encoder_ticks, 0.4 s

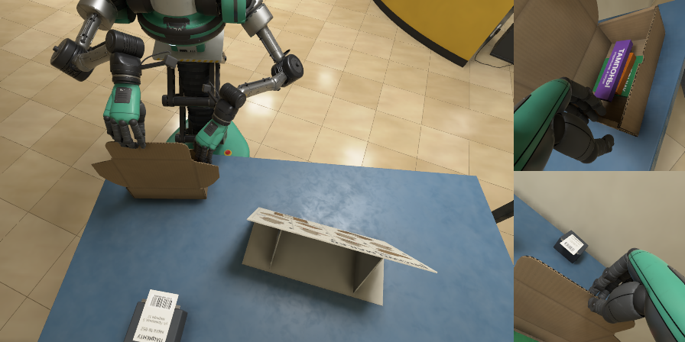R joints 81 15 -53 90 26 -92 50, 628 -9 1078, 25 0 -97, 97 1 25, 1, tips 15 37 125, 21 53 126, 4 53 126, -13 56 121, -28 56 109. L joints 39 41 -32 111 55 -73 -3, 508 125 871, 2 -1 -100, -72 70 -2, 29, tips 15 -25 124, 21 -69 125, 4 -68 125, -13 -70 122, -28 -72 110. Torso joints 229. Base. Camera 1045 259 1631, -52 4 -85, 0 100 4
2974,2214,1441,3072,2347,1005,2620,1,15,37,125,21,53,126,4,53,126,-13,56,121,-28,56,109,2493,2513,1679,3317,2675,1218,2015,29,15,-25,124,21,-69,125,4,-68,125,-13,-70,122,-28,-72,110,229,0,0,2048

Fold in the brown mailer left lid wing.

2906,2279,1400,3241,2236,1014,2699,0,16,47,121,21,48,124,4,50,124,-13,51,122,-28,49,109,2493,2511,1673,3306,2677,1215,2011,32,15,-25,124,21,-69,125,4,-75,128,-13,-70,122,-28,-72,110,229,0,0,2048
